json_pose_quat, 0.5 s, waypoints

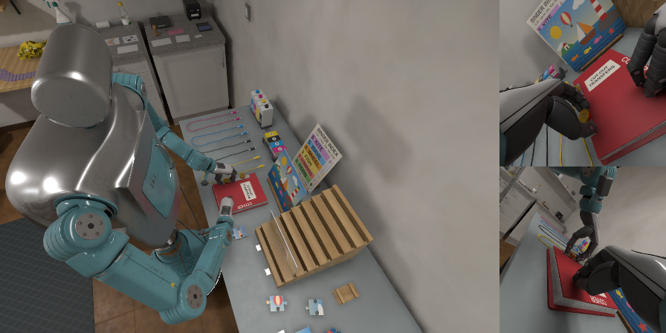R 322 55 36, 12 50 -86, 19 84 51, 0, tips 15 48 122, 24 52 126, 7 52 126. L 314 178 44, 0 0 -100, -95 -32 0, 34, tips 16 -23 124, 25 -71 126, 7 -74 125. Base. Camera 362 -462 1020, 6 59 -80, 100 -8 1
{"right": {"position": [0.322, 0.055, 0.036], "rotation": [0.031, 0.110, 0.957, 0.265], "gripper": 0.000, "thumb": [0.015, 0.048, 0.122], "index": [0.024, 0.052, 0.126], "middle": [0.007, 0.052, 0.126]}, "left": {"position": [0.314, 0.178, 0.044], "rotation": [0.001, 0.813, -0.583, 0.003], "gripper": 0.034, "thumb": [0.016, -0.023, 0.124], "index": [0.025, -0.071, 0.126], "middle": [0.007, -0.074, 0.125]}, "base": [0.000, 0.000, 0.000]}

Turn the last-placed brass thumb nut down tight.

{"right": {"position": [0.321, 0.053, 0.028], "rotation": [0.030, 0.112, 0.960, 0.257], "thumb": [0.016, 0.047, 0.122], "index": [0.023, 0.048, 0.124], "middle": [0.006, 0.047, 0.124]}, "left": {"position": [0.315, 0.184, 0.044], "rotation": [-0.002, 0.815, -0.580, 0.001], "gripper": 0.032, "thumb": [0.014, -0.023, 0.124], "index": [0.022, -0.070, 0.125], "middle": [0.007, -0.071, 0.126]}}
